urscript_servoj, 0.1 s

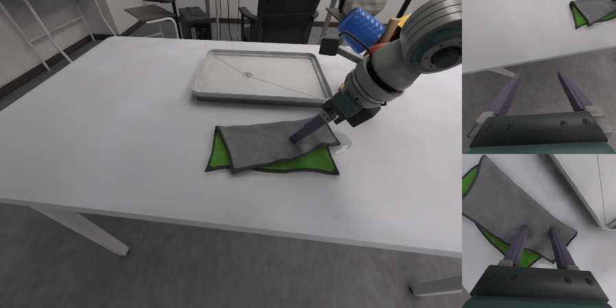R joints -9 73 -31 105 -137 36 34, 301 -354 19, 43 3 -90, 8 -100 0, 45. L joints 19 43 -31 122 -127 75 -4, 348 115 137, 35 -43 -83, -77 -64 1, 80. Torso joints 567. Camera 161 -48 298, 51 -40 -76, -62 -79 0
servoj([-0.1518, 1.2715, -0.5388, 1.8239, -2.3945, 0.6232, 0.5863]) # right
rq_move(112) # right
servoj([0.3386, 0.7500, -0.5371, 2.1232, -2.2226, 1.3156, -0.0738]) # left
rq_move(0) # left
set_torso([0.567])

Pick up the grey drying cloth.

servoj([-0.2591, 1.4020, -0.5526, 1.7987, -2.3047, 0.4585, 0.5610]) # right
servoj([0.3369, 0.7513, -0.5368, 2.1268, -2.2236, 1.3168, -0.0712]) # left
